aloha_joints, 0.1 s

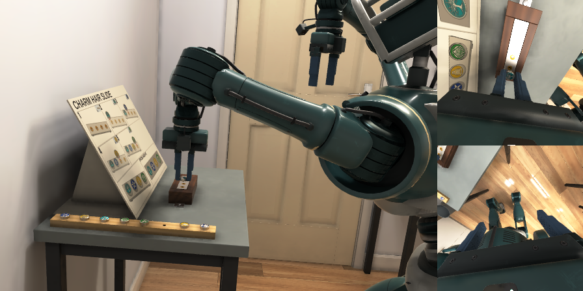R joints 146 34 -93 108 143 -101 79, 270 -101 1127, 0 0 -100, 0 -100 0, 110. L joints 114 32 -117 90 -70 77 -6, 506 168 868, 1 0 -100, -83 -56 -1, 18. Torso joints 264. Base. Camera -107 899 1178, 56 -80 -23, -81 -58 7
[1.981, 0.566, -2.050, 1.566, -1.223, 1.337, -0.101, 0.16, 2.544, 0.587, -1.621, 1.885, 2.503, -1.767, 1.376, 1.00, 0.264, 0.000, 0.000, 0.000]

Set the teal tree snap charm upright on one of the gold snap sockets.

[1.970, 0.556, -2.050, 1.554, -1.227, 1.331, -0.104, 0.00, 2.544, 0.587, -1.621, 1.885, 2.503, -1.767, 1.375, 1.00, 0.264, 0.000, 0.000, 0.000]
